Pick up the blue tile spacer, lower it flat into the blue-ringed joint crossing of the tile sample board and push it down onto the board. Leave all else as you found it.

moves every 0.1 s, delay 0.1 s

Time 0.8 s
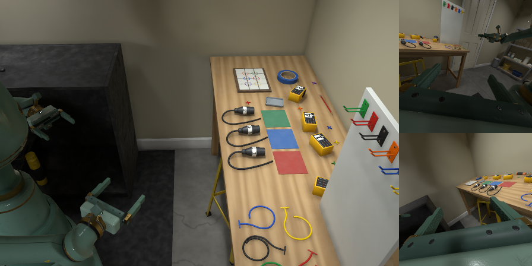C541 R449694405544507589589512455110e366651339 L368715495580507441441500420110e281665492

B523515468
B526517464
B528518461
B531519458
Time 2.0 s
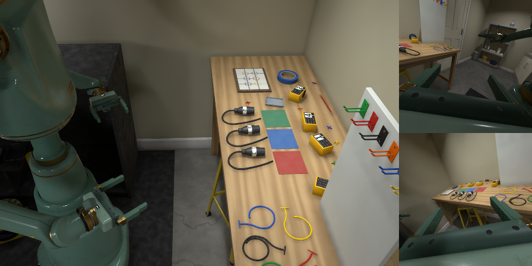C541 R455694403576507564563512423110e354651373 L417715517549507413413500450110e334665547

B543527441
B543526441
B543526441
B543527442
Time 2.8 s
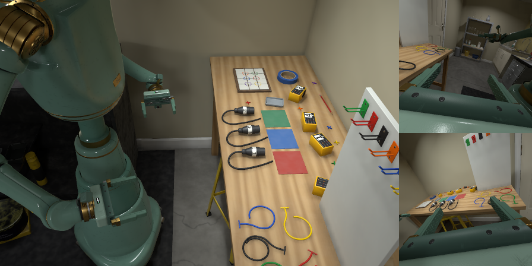C541 R460694399594507533533511406110e354651407 L464715519516507402401500484110e396665576

B539524447
B537524449
B536523451
B534522453
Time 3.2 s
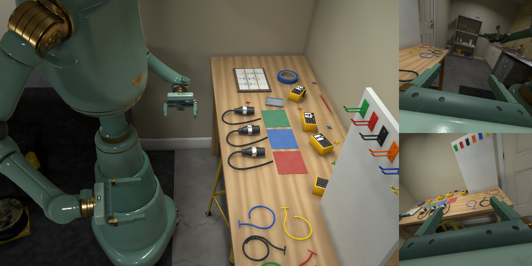C541 R462694396598507518517512402110e359651421 L485715515500507400400500500110e428665582

B532520456
B530519459
B528518462
B525517465
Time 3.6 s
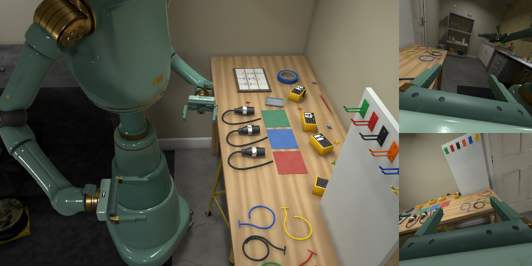C541 R465694396600508505504511401110e364651432 L504716510487506401401499513110e453665583

B522514469
B520512473
B517511476
B514510480
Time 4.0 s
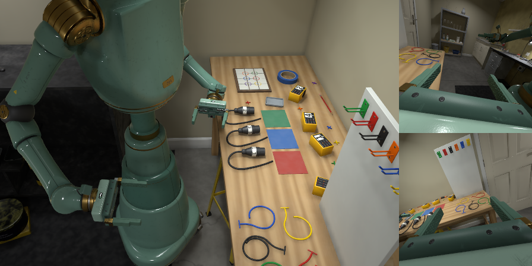C541 R463694392600507496495512401110e368651440 L512715503478507403402500522110e471665581

B512508484
B509506489
B505504493
hold
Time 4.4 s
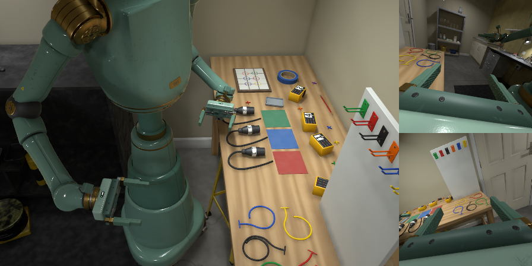C541 R464694392599507492491512401110e371651444 L517715500474507404403500526110e480665580

hold
hold
hold
hold
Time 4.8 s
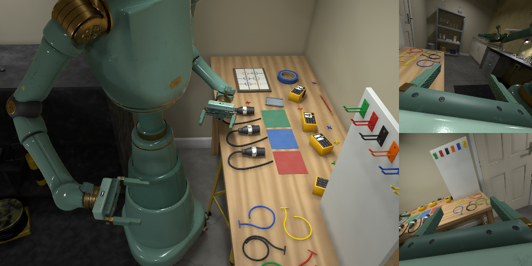C541 R464694392599507491491512401110e371651444 L517715500474507404404500526110e482665579

hold
hold
hold
hold
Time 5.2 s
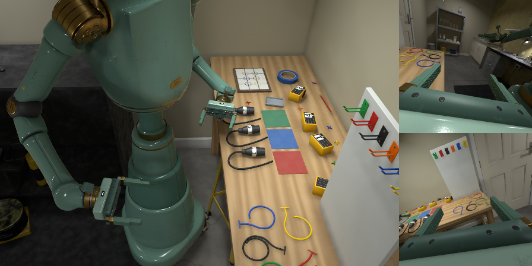C541 R464694392599507491491511401110e371651444 L518715500474507404403500526110e481665579

hold
L499500500
L501502501501500499500
L509506502503499497500
L521512506507499495500e517503497
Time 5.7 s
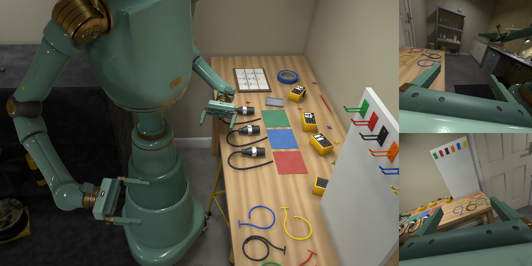C541 R464694392599507491491512401110e371651444 L519716500474508404403501526110e482665580

L533518510511498492500e522504495
L547522515514497490500e528504494
L560524522518495488500e534503493
L572523529521493486500e538502491
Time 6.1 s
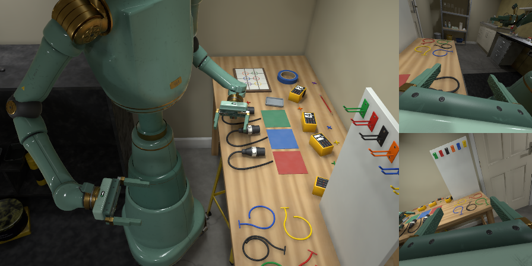C541 R464694392599507491491512401110e371651444 L536724505480527406403509523110e488666578

L583520537523490486500e542500490
L590515544524487486500e546498489
L593508551525484488500e548495487
L591500556525481490500e549492485
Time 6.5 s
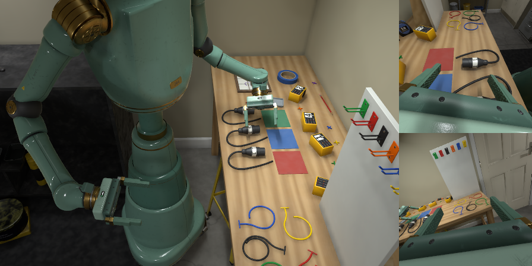C541 R464694392599507491491512401110e371651444 L568732519498555416403520515110e503667574

L584493556522479494500e549489483
L574489551518476498500e549486480
L562488541514473502500e547483478
R498501499 L549488528510472506500e545480476
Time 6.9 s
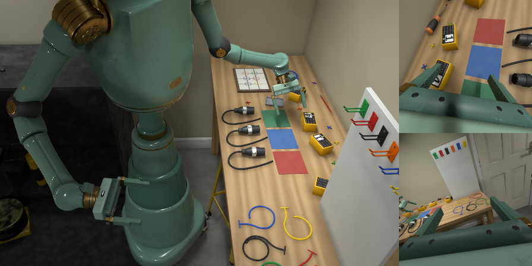C541 R464694392599507491491512401110e371651444 L609730545528578444404527490110e521663567

L537489514505473508500e542478475
L528489500501475510500e539476475
L521489490499478510500e536475478
L516488484499481510500e533474482
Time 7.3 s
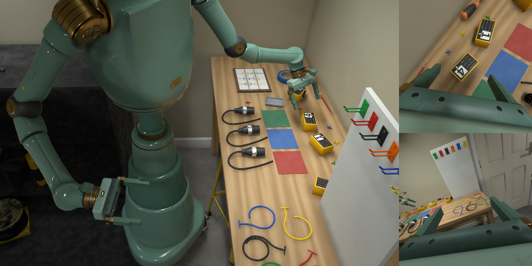C541 R464694392599507491491512401110e371651444 L626725550535585460412515455110e536656555

L512488481498484509500e529474486
L509488479498488507500e526476490
L506489481498491505500e522478495
L503490486499494504500e518482501
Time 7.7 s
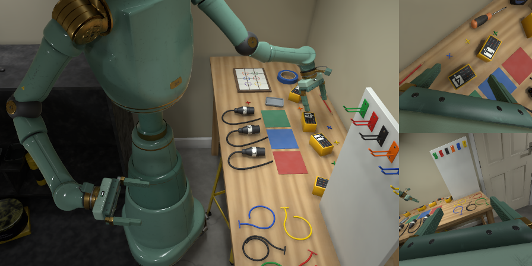C541 R464694392599507491491512401110e371651444 L632721542532588464422503437110e545648545

L500492490499496502500e514487505
L498495495
hold
L496498500500500500500
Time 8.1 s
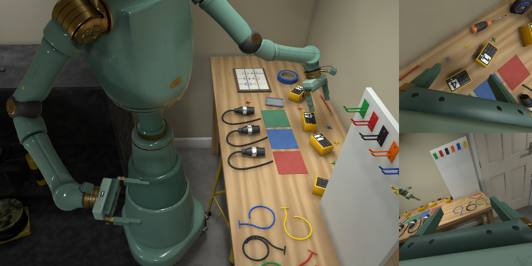C541 R464694392599507491491511401110e371651444 L634719539532588465426500433110e548645541

L496498500
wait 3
L494498499
hold
hold
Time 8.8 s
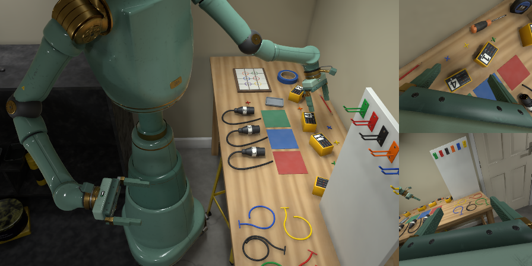C541 R464694392599507491491512401110e371651444 L633719539531588465426500433110e547645541

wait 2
R498503500
R498505500 Le508497510
R498507499
R499508499e502509503 Le508501507
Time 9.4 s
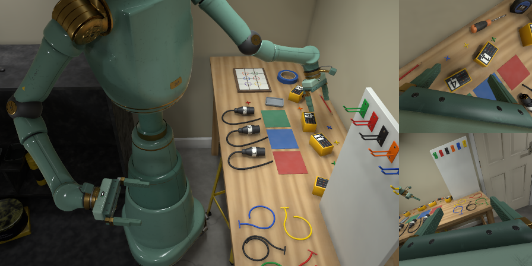C541 R464695392599507491491512401110e371651444 L633719539531588465426500433110e547645540

R499509500e501511504 Le507504505
R498510500e500511503 Le507505504
R498511499e501511502 Le508504505
R498513499e502513502 L498498500e508506505
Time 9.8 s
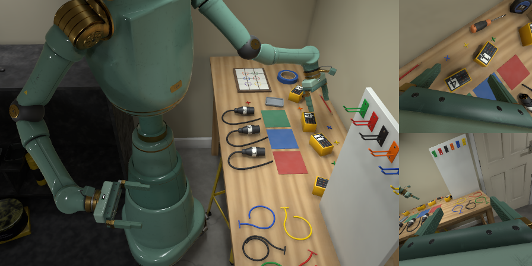C541 R464698392599507491491512401110e372655445 L633719539532588465426500433110e546649537

R498515500e501515502 Le508508504
R499516500e501515502 Le508508502
R499517499e501516502 L497499500e508509502
R498518499e501517502 Le508510501
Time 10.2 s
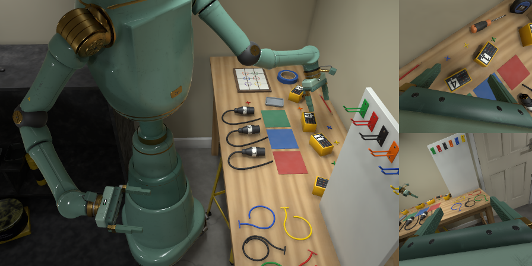C541 R464704392599507491491512401110e372661445 L634719539532588465426500433110e546653534

R498519500e501518502 Le509511501
R499520500e501519502 Le509511501
R499521500e502520502 Le510512500
R498522499e502521502 L498500499e510512500
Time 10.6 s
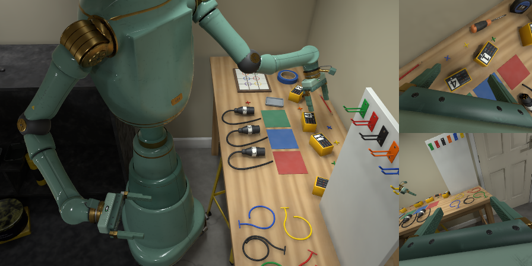C541 R464712392599507491491512401110e372668446 L633719539532588465426500433110e547659530

R498522499e502521502 Le511512500
R498523500e502521502 Le511512500
R499524500e502521502 Le511512500
R499525499e503522502 Le512511500
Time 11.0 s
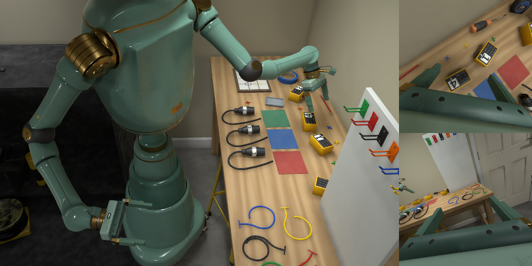C541 R464721392599507491491512401110e373677446 L634719539532588465426500433110e548665525

R498525499e503522502 Le512511500
R498525500e503521502 Le512511500
R498523500e502520502 Le512511500
R498522500e501520502 Le512511500
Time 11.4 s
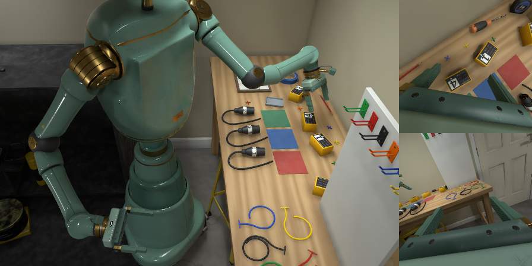C541 R464731392599507491491512401110e374686446 L634719539532588465426500433110e551670520

R498523499e501520501 Le513511500
R499523499e502520501 Le513510500
R499522499e502520502 Le513510500
R499522500e502520502 L497500499500500501500e513510500
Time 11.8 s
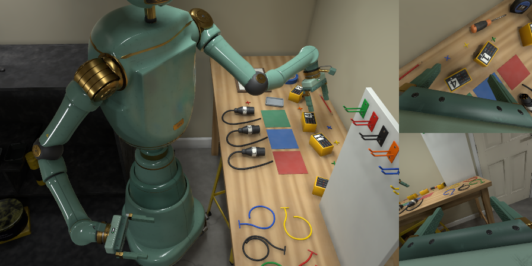C541 R464741392599507491491512401110e375695446 L634719539532588465426500433110e554675516

R499522500e501520502 Le513510500
R499522500e502520502 Le513510500
R498523500e502520502 Le513510500
R498523500e502520502 Le514509500
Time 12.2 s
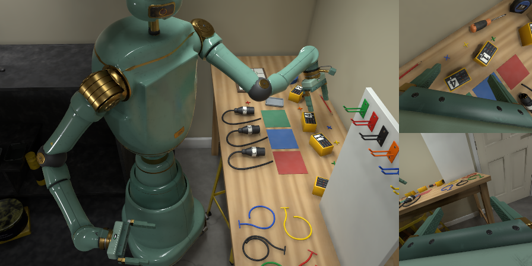C541 R464748392599507491491512401110e376704446 L633719539531588465426500433110e557679512

R498522499e502520502 L498501500e514509500
R499521499e501519502 Le514509501
R499520500e501518502 Le514509501
R499519500e500517503 Le514509501
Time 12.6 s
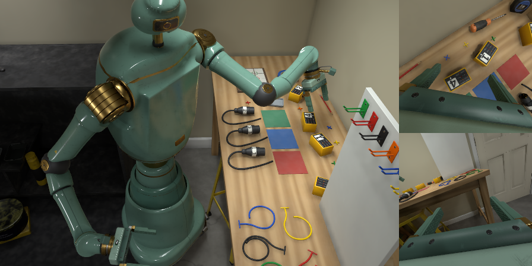C541 R464758392599507491491512401110e377712446 L633719539531588465426500433110e561682509

R498517500e501516503 Le513508501
R498516500e501514503 Le511507502
R499515500e502513502 Le510507503
R499514499e502512501 L498501499e510506504
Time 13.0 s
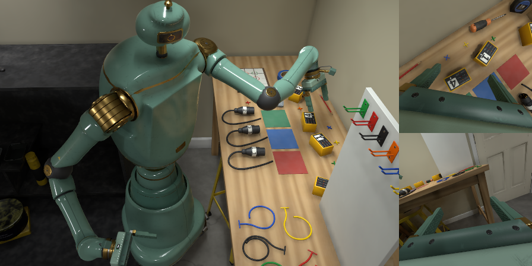C541 R463765392599507491491512401110e377719447 L633719539531588465426500433110e565685506

R499513499e502510501 Le509506504
R499512500e502509502 Le508505505
R499510500e502508502 Le508505506
R499508500e501506502 L499501500
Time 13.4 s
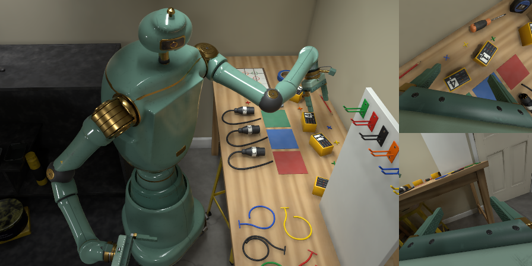C541 R464769392599507491491511401110e378724447 L633719539531588465426500433110e567686504

R499507500e501505502
R498506500e501504503
hold
hold
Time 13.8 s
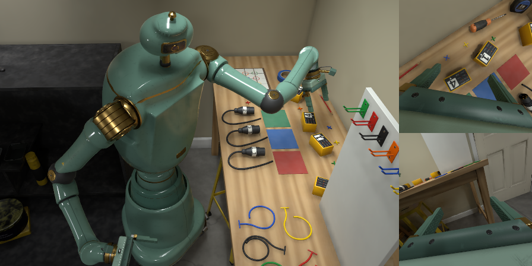C541 R464771392599507491491512401110e378726447 L634719539531588465426500433110e568687503

hold
hold
L508505503500500500460
L520510507500500500460
L528517510500499500460
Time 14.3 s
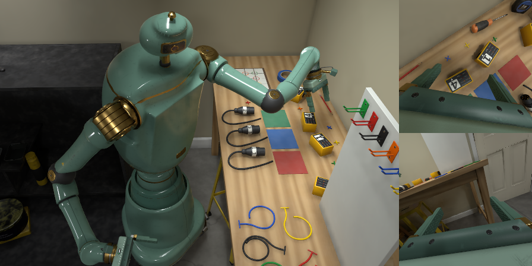C541 R463771392599507491491512401110e378726447 L636720540531588465426500433093e569687505

L530524511500499499465
L527531510
L523535508
L516533506
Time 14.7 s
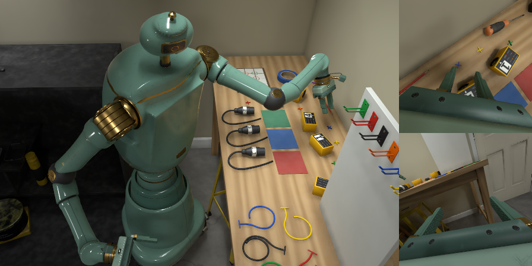C541 R464771392599507491491512401110e378726447 L649732544531589465426499433043e573693517

L510527504500499499500
L505519502
L502512501
L500507500
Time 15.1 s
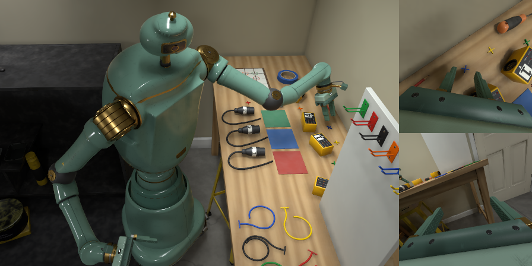C541 R464771392599507491491512401110e378726447 L654742546531589465426499432043e574699524

hold
L498501499
hold
hold
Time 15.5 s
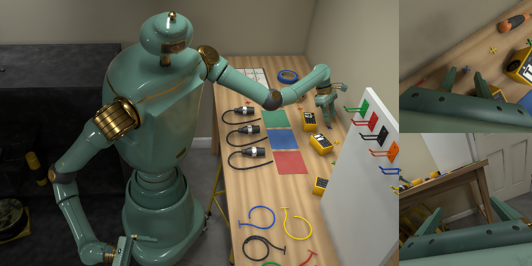C541 R464771392599507491491512401110e378726447 L654744546532588466427500432043e574701525

hold
L501506494e501507512
L503513488500499499500e499510512
R499502499 L503516490e499509512
L501514494500500499495
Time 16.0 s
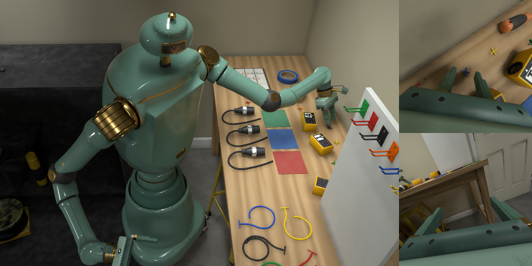C541 R464771392599507491491512401110e378726447 L656747543532588466427500432043e573703526

L499511497
L498508498
hold
L498502500
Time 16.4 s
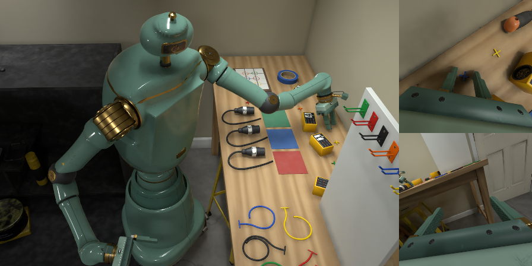C541 R464771392599507491491512401110e378726447 L657752542532588466427500432038e572706527

hold
hold
hold
L497500500
hold
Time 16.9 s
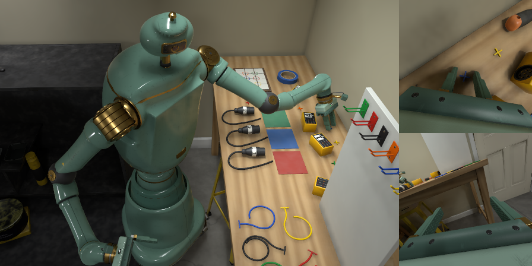C541 R464771392599507491491512401110e378726447 L657753542532588466427500432038e572706527

hold
L498500500500500500463
hold
L497499500
